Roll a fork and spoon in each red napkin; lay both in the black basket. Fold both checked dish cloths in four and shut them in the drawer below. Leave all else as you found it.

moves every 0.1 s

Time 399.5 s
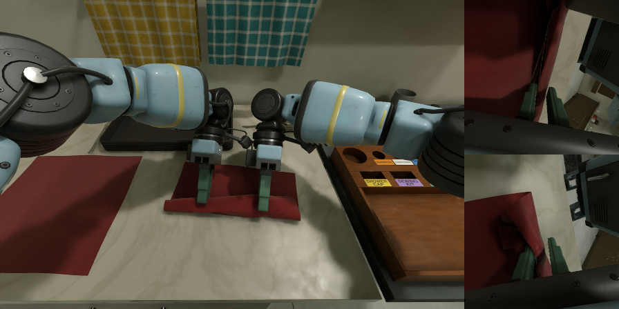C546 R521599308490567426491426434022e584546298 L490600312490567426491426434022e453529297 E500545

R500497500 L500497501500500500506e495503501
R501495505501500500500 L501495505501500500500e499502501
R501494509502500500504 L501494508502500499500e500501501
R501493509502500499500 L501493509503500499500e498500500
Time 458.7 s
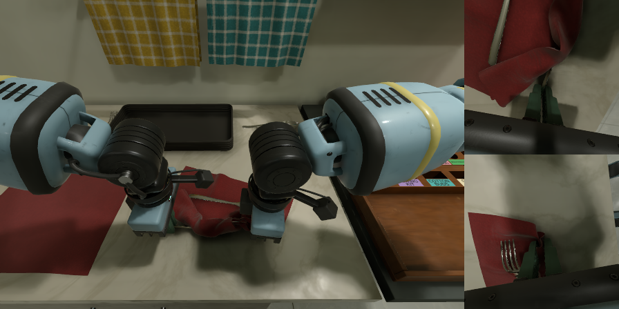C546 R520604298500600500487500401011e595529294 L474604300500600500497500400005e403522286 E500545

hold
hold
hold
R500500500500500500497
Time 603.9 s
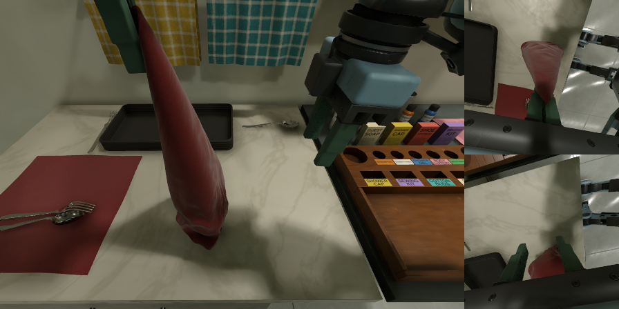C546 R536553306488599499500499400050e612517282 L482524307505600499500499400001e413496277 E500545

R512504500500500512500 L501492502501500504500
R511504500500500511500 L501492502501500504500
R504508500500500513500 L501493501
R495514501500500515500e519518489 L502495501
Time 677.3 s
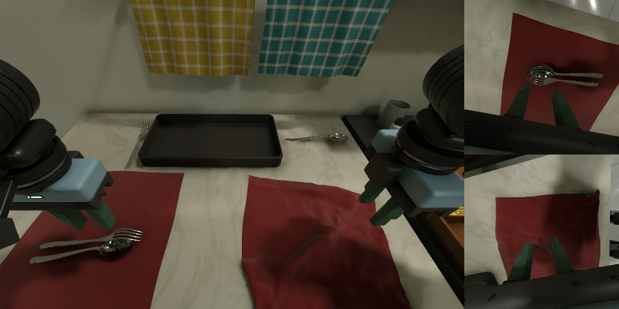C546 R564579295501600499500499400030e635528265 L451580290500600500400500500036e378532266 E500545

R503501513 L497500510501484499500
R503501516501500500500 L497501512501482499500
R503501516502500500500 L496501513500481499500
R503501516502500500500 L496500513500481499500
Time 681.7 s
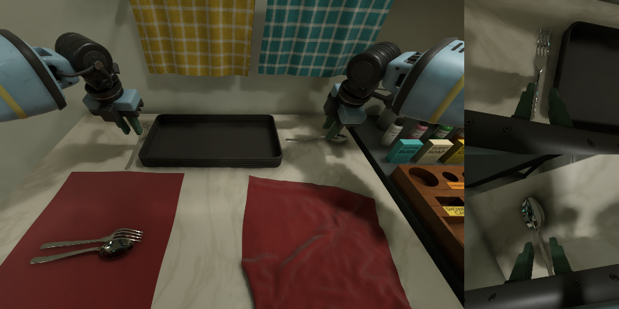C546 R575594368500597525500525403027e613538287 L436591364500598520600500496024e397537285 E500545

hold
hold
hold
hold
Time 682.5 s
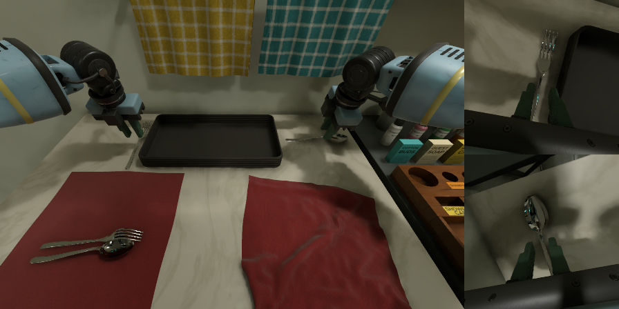C546 R575597370500597526500526403024e612539288 L435596364500598520600500500024e398539286 E500545

R498511504 L496518499
R499510503 L498515500
R499508502 L500511501
R500508502 L500510502
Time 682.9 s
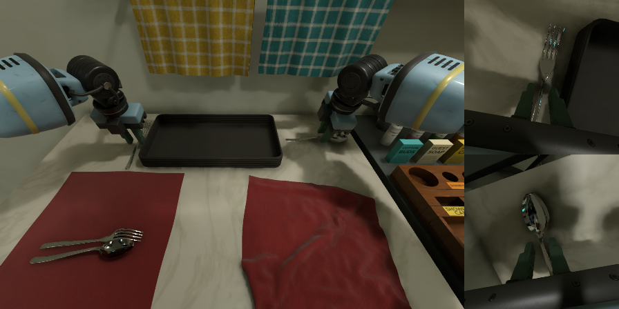C546 R575601371500597526500526403024e610542289 L434602364500598520600500499024e397542286 E500545

R500507501 L500509502
R500505501 L500506501
hold
hold
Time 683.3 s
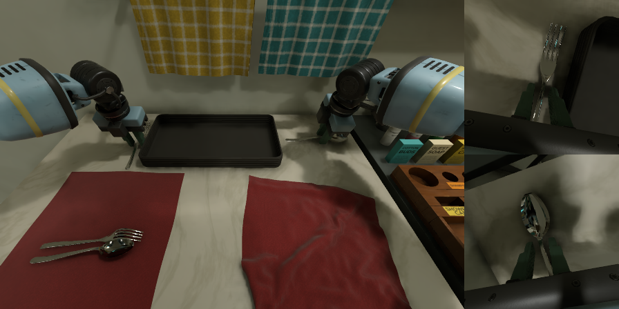C546 R575603372500597526500526403024e610543289 L434604365500598520600500499024e398543286 E500545

R500500500500500500476 L500500500500500499476
hold
L500500500500500500500
hold
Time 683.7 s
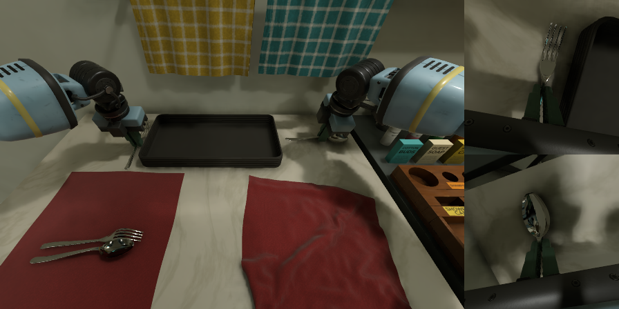C546 R575603372500597526500526403005e610543289 L434604365500598520600500499006e397543286 E500545

hold
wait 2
R499491497 L499489499
R499482494e505489497 L499479498
R499478493e506486496 L499473498e498486497
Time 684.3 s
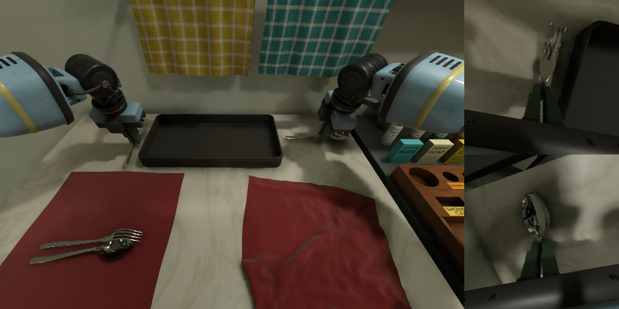C546 R574599370500597526500526403005e611540288 L434599364500598521600500499006e397541285 E500545

R499479493 L498475497e499486499
R498479494 L498475498e498486497
R497481492 L499477497500501500500e497489496
R491486486500501500500 L502484490500507500500
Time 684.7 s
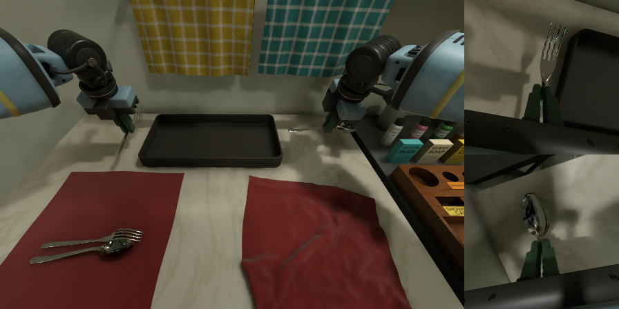C546 R573590367500597526500526403005e613536287 L433588363500598521600500499006e396535284 E500545

R486492479499502500500 L506492482500514500500
R483494476 L507495478500517500500
R483495475499501501500 L507496478500517500500
R483496476498502501500 L507497478500517500500
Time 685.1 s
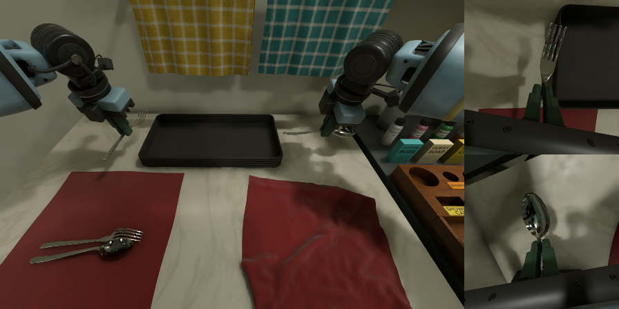C546 R567587357500597525497525403005e616534284 L436586355505598520597500476006e390535280 E500545

R483496476 L508496478500517500500
R482495475498501500500e502493497 L508496478500518500500
R483495475e501493498 L507496478500518500500
R483495476499502500500e501494498 L507497478499517500500
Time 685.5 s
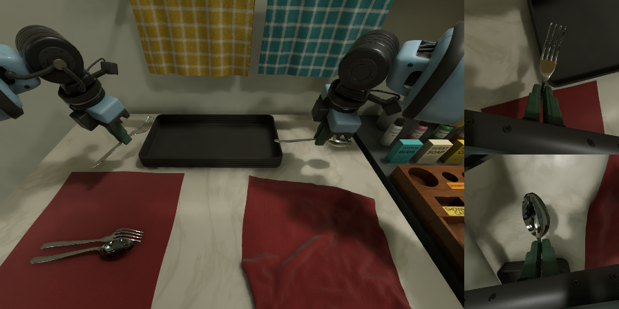C546 R559585347500597523495523403005e617532283 L440584345510598519587501451006e385535275 E500545

R483496475e500496499 L507497478499517500500
R482495476498501501500e498494500 L507496478500517500500
R482495476498501501500 L507496478500517500500
R482498478499502500500 L507499480499517500500
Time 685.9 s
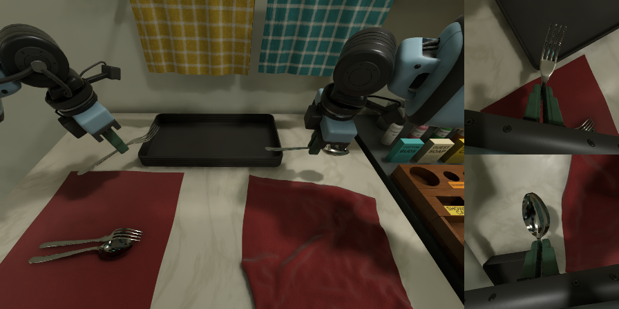C546 R552583336500598521493521403005e617529283 L443582335514598515572501431006e382535272 E500545

R481501479 L507501482499518499500
R481503481499501500500 L506502484500517499500e496500496
R480502481499501500500 L506501485500517500500e496499496
R480502481499501500500 L507501485500517500500e497500497
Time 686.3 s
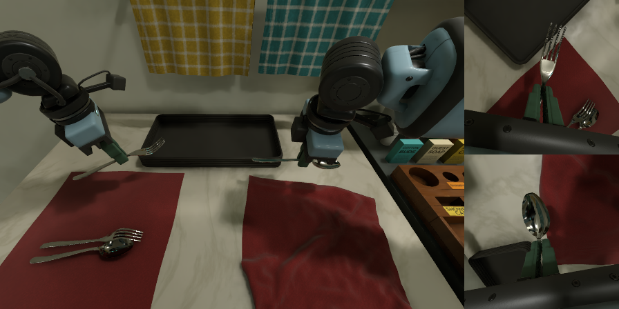C546 R543584327501598520491520403005e614528285 L446583328518598511551500414006e380536270 E500545

R480503480499501500500 L507502484500517500500e497501497
R480502481499502500500 L506502484500517500500
R480502481 L506502484500517500500
R480502481499501500500 L506501484499517500500
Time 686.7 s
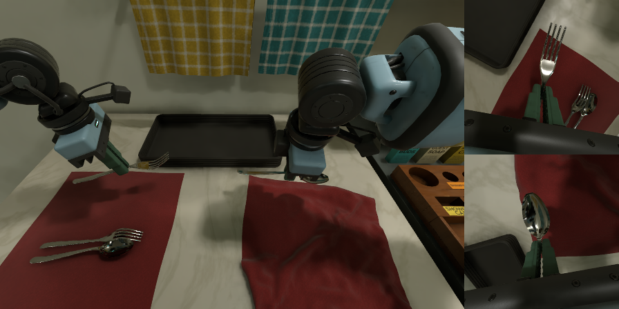C546 R534585319501598519489519403005e608527288 L449584321520598506527500404006e379536269 E500545

R481502480499501500500 L506501483499518500500
R481502481499501500500 L506502484500517500500
R480503481499501500500 L506502484500517500500
R480503481499501500500 L506502484500517500500
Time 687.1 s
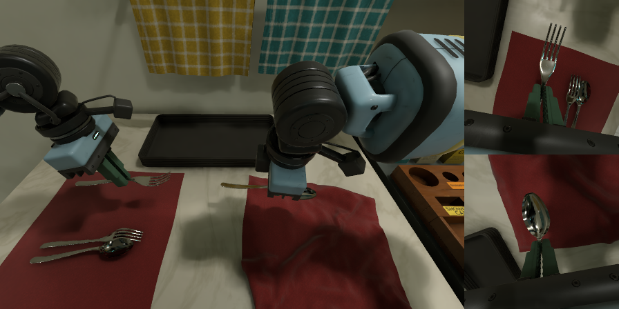C546 R526586310502598518487518402005e601527291 L451584314521598500501500400006e378537268 E500545

R482502482499501500500e481496506 L506501485500516500500
R489501489500501500500e488495503 L504501491500510499500
R496500496 L501500497
hold
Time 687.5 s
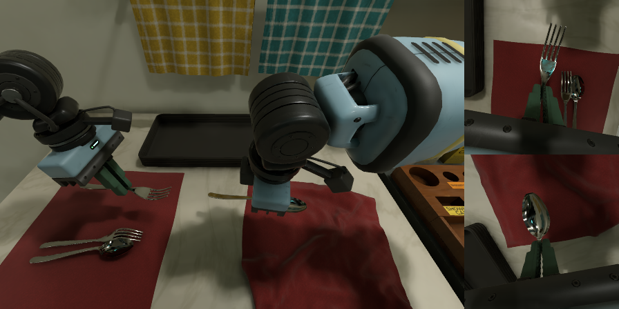C546 R521586305502598517486518403005e597525293 L453585310521598497486500401006e378538268 E500545

hold
hold
hold
B499498500
B496493500
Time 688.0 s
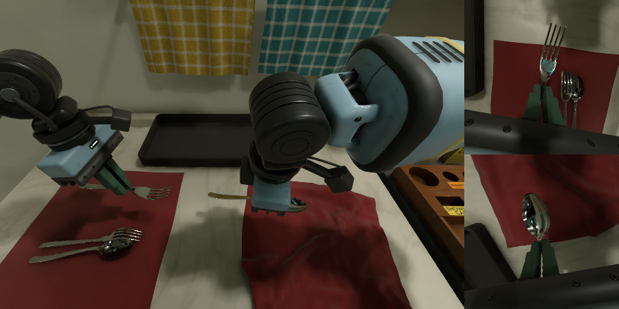C546 R521586305502598517486517403005e597525293 L453585310521598497486500401006e378538268 E500545

B492487500
L502499499500500501500 B488480500
B484474499
B482470499
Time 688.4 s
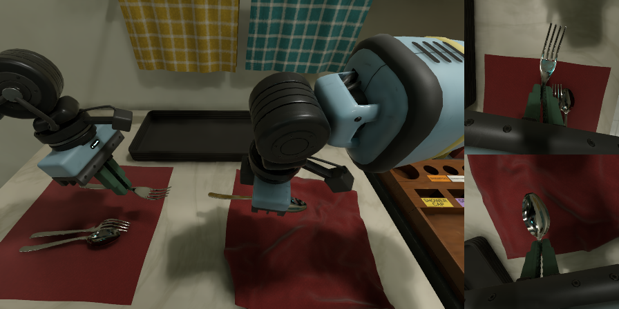C546 R521586305502598517486517403005e595525293 L453585310521598497486500401006e377538269 E500545

R501500499 B481468499
B480467500
B479467500
B481469499
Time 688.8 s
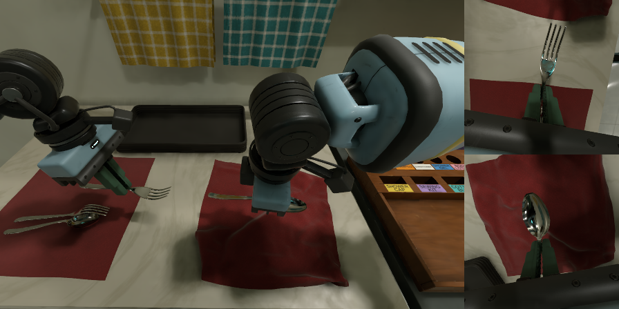C546 R521586305502598517486517403005e595525294 L453584310520598497486500401006e377538269 E500545

B483472499
B486477500
B489483500
B493489500
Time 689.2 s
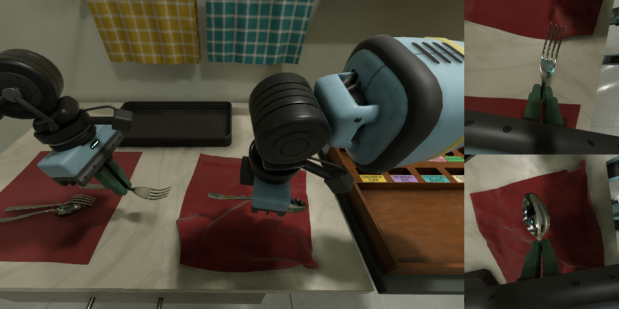C546 R520586305502598517486518403005e596525293 L453584310520598497486500401006e377538269 E500545

hold
hold
hold
hold
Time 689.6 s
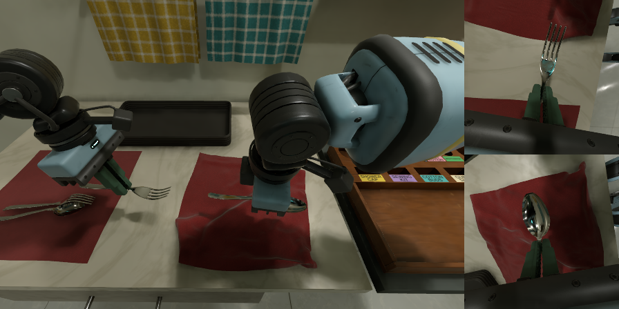C546 R521586305502598517486517403005e597525292 L453585310521598497486500401006e379538268 E500545

hold
R498508500
R495516501
R494519501
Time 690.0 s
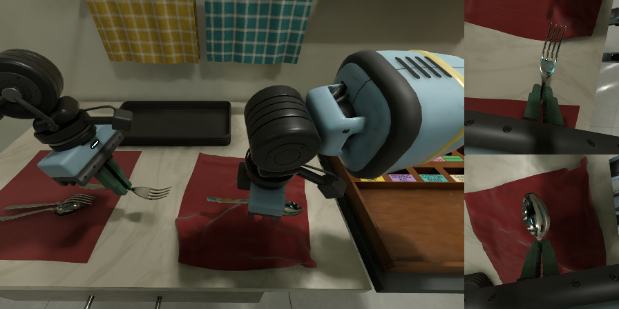C546 R519591305502598517486517403005e595527293 L453584310520598497486500401006e378538268 E500545

R494518501
R494518501
R495517501
R497511501
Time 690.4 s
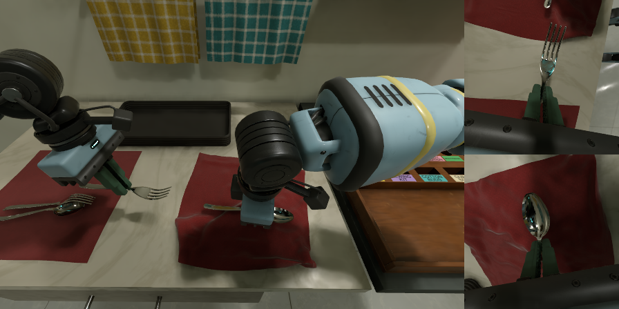C546 R517598306502598517486517403005e593532295 L453584310520598497486500401006e378538268 E500545

hold
hold
hold
R500501500
R500503500
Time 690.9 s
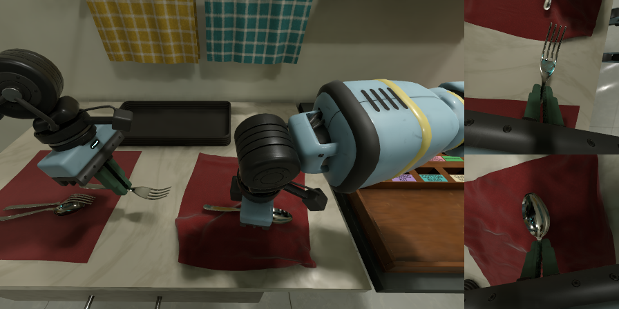C546 R517599306502598517486518403005e592533295 L453584310520598497486500401006e378538268 E500545

R500504500
R500504500
R500504500
R500504500
